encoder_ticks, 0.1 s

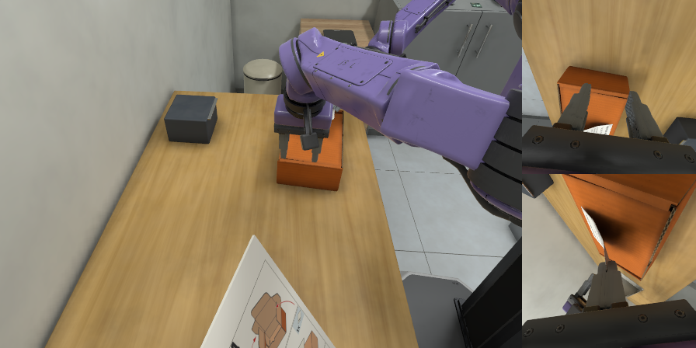R joints 149 82 10 136 -102 -15 -47, 455 -178 129, 55 63 -54, -71 1 -71, 0. L joints 108 22 68 88 -43 -78 -10, 522 14 136, 0 -20 -98, 100 -1 0, 50. Torso joints 721. Base. Camera 514 540 566, 12 -72 -69, -99 -16 0
3740,2981,2165,3592,886,1875,1510,0,3280,2294,2817,3048,1553,1165,1931,50,721,0,0,2048

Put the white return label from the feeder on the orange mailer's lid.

3647,2996,2206,3591,760,1897,1578,0,3279,2294,2817,3048,1553,1165,1931,50,721,0,0,2048
